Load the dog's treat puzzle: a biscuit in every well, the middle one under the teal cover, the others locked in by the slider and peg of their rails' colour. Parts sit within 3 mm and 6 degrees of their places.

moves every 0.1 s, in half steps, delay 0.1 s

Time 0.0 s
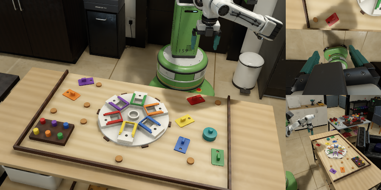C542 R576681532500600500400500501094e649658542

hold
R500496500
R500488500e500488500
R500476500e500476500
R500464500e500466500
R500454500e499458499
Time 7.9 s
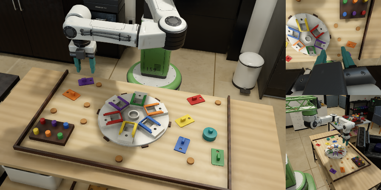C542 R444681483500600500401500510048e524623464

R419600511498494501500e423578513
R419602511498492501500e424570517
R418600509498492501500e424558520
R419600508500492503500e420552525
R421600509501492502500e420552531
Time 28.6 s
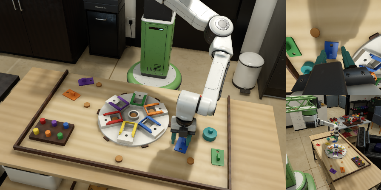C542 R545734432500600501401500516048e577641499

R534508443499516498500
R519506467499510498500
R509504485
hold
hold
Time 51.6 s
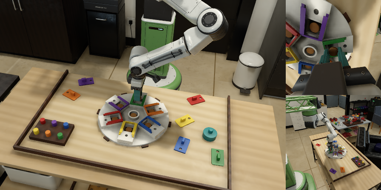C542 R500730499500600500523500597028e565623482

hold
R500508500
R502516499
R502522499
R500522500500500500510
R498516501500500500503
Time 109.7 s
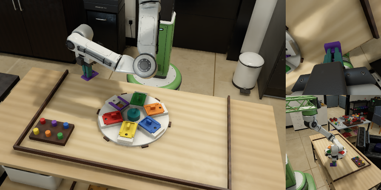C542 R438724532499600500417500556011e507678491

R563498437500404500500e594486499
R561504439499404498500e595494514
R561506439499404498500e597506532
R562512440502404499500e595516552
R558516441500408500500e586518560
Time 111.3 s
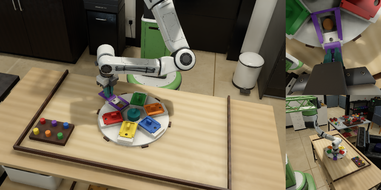C542 R465733506500600500432500427011e547678505

R527500476
R534500468
R537500466
R537498466
R534498468
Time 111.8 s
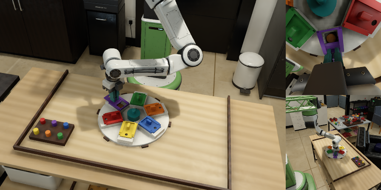C542 R473734498500600500432500427011e554674505

R526500474
R519500482500500500510
R511500491500500500508
hold
hold
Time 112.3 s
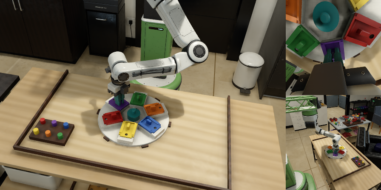C542 R478734493500600500432500427011e560671506

hold
hold
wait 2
R500478500e501490489
R496458498500500500521
R483454491
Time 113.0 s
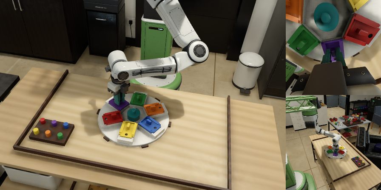C542 R478731493500600500432500427019e560670505

R467464481
R437480463
R412496447e411510446
R399506440e398506443
R397508439e398502449
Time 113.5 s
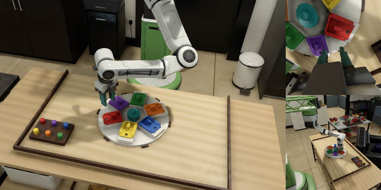C542 R463725484500600501432501427040e547671496

R397510438e397496454
R399512437e398490458
R399514437e399484463
R400512439e398480468
R411510446e409478475
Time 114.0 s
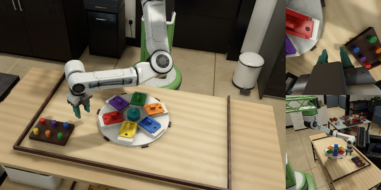C542 R436728468501600501432501427040e520669483

R425510454e422478483
R448506467
R468504479
R486502488
hold
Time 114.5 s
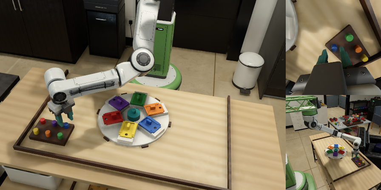C542 R421730459500600501432501427040e501664479

hold
hold
R502514499
R503528498
R503532500
R501526502500500500460
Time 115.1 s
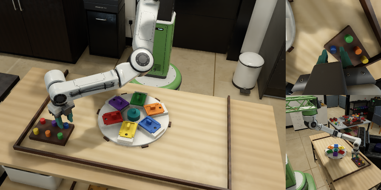C542 R421733459500600500432500427040e500665480

R500516500
R499508498
R500502500
hold
hold
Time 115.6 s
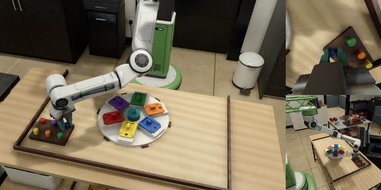C542 R421737459500600500432500427023e500667481

hold
R500474500
R504450499
R524448499e532484485
R550462499e555492492
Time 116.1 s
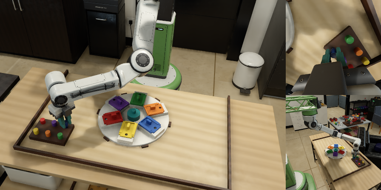C542 R421732458500600500432500427020e501665480

R587472497e587502503
R614478496e611508514
R629480495e620506522
R632482495e618502529
R632484495e615498536
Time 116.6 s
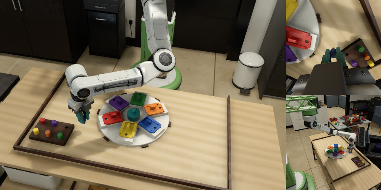C542 R445724457499600500432499427020e525666482

R630486496e610494542
R632488495e607490548
R632488495e602486554
R633490497e597482558
R632490495e590478561
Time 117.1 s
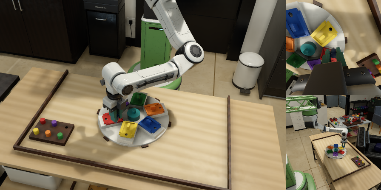C542 R480721456500600500432500427020e554664494

R632496495e582478565
R627502496e572480565
R604520496e553488557
R577534497
R543536499
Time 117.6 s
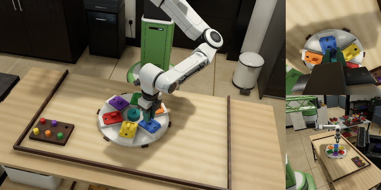C542 R513721455500600500432500427020e574659511

R516530500
R502516499
hold
R500500500
hold
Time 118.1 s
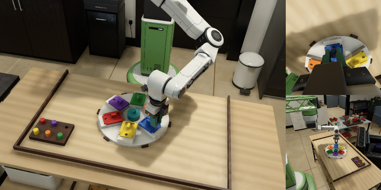C542 R519727455500600500432500427020e575661514

hold
R498504501
R498508501
R498510501
R500510500
R500510500
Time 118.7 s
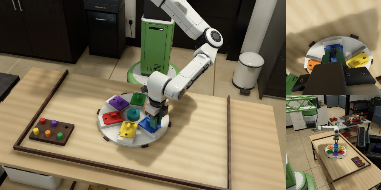C542 R518729455500600500432500427020e575661515

R500512500
R500516500
R500516500
R500516500
R500516500
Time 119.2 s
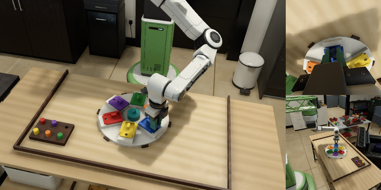C542 R518731455500600500432500427020e574662515

R500516500
R500516500
hold
R500512500
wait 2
R500506500
R500500500500500500510
R500500500500500500509
hold
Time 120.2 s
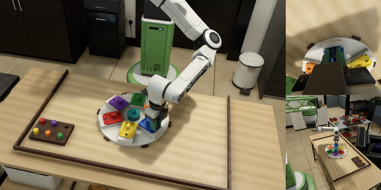C542 R518733455500600500432500427020e574663515

hold
R498496501
R498480501
R497462500500500500511e511480491
R483452498500502500500
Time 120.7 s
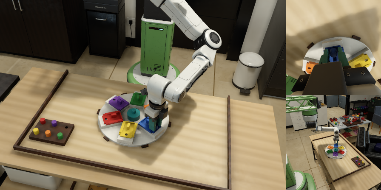C542 R518732455500600500432500427029e574663515

R461454496500504500500
R420470492500506500500
R389488489500508500500e438508429
R370500488500510500500e422510421
R369506487500510500500e412510425
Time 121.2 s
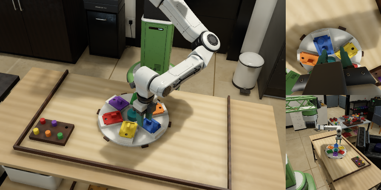C542 R503723453500600500429500430040e568661504

R369508487500510500500e406510429
R369510487498510501500e401508436
R369510486498508501500e396504443
R369510486498508501500e389500448
R369512486498510501500e384496454
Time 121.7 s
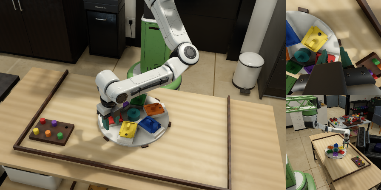C542 R468725450500600501423500437040e542663486

R369512487498510501500e380492462
R369512484498510501500e375486469
R374512486498510501500e374484477
R388510487498508501500e385482487
R406508488498506501500e404482495
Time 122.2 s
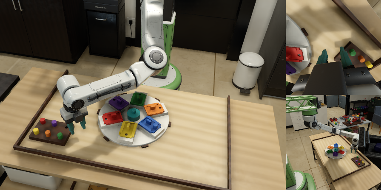C542 R433728446500600501417501444040e510660476

R436504490498504501500
R461502493498504501500
R483500495
hold
hold
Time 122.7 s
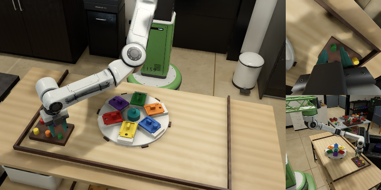C542 R417730445500600500415500447040e493657476

hold
hold
R500514497
R500530497
R500534497
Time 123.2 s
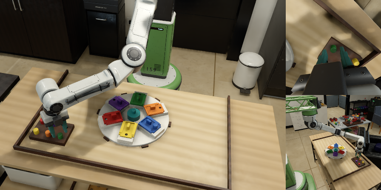C542 R417732444500600500415500447040e493657476

R500526500500500500460
R500516500
R500508500
hold
hold
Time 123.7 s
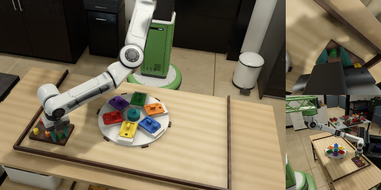C542 R417737444500600500415500447037e491659478

hold
hold
hold
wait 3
R500474500
R502452503
